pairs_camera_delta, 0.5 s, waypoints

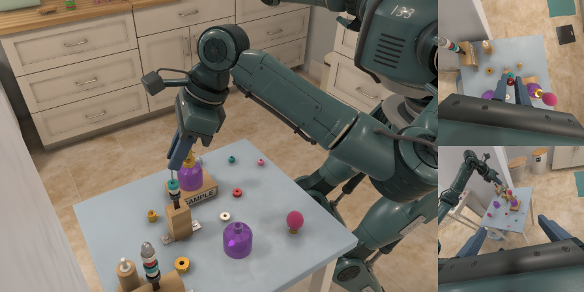R 116 -370 856, -41 89 -23, -81 -24 53, 110. L -75 21 622, -40 77 50, -17 -59 79, 17. Base. Camera 590, -3 -79 -61

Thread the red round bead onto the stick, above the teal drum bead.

L: position x=-10 y=+3 z=+0 rotation rx=+0.0 ry=-0.1 rz=+0.0 grip=-7 | base forward=+0 left=+0 turn_left=+0.0
